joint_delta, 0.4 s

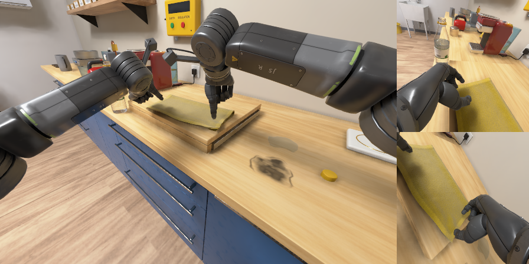R joints 137 15 -99 68 -100 89 -118, 665 -90 105, 2 -11 -99, 97 -24 4, 27, tips 15 18 124, 15 76 125, 6 43 74, -10 40 66, -22 40 59. L joints 117 19 -79 62 -133 72 -64, 805 120 103, 60 -43 -67, -58 -81 0, 22, tips 15 -21 124, 15 -73 125, 6 -44 74, -10 -40 66, -21 -39 60. Torso joints 117. Head -4 16. Camera 234 -6 294, 85 -7 -53, -7 -100 2

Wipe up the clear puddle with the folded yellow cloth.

R484459484463498571758499t500500500i500501500m500500500r500500500l500500500 L486508494516494498512502t500502500i500499500m500500500r500500500l500500499
